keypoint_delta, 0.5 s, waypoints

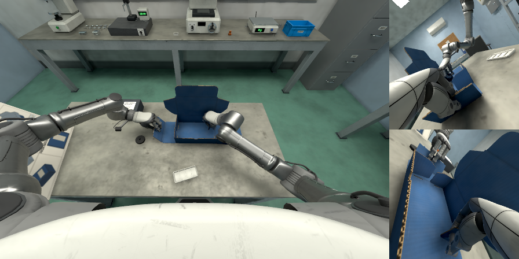R 87 644 467, 3 96 26, -75 -15 64, 0, tips 17 33 120, 21 47 119, 7 49 65, -11 47 60. L -212 629 426, 46 89 -1, -89 46 1, 0, tips 17 -41 134, 25 -54 135, 7 -54 135, -11 -43 66. Base. Head 0 56. Camera 676, 0 83 56, 100 0 0

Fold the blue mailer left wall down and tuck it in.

R503512499498500498498500498t502527489i505479482m500499502r500500500 L559448500420518500424530500t505457475i493523488m497521487r500499495 B500500500
